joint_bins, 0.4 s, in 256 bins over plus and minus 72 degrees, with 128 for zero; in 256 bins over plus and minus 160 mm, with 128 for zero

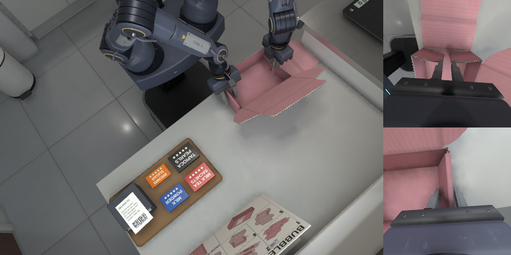R joints -33 47 4 114 -70 35 -77, 420 12 31, 35 -2 -94, -10 -99 -1, 35. L joints 11 29 17 108 -38 51 -67, 438 214 78, 1 0 -100, 99 -12 1, 20. Torso joints 478. Base. Camera 821 -306 1051, -37 12 -92, 61 78 -14

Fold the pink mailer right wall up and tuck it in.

126 128 126 130 123 128 133 0 128 128 128 128 128 128 128 51 128 128 128 128
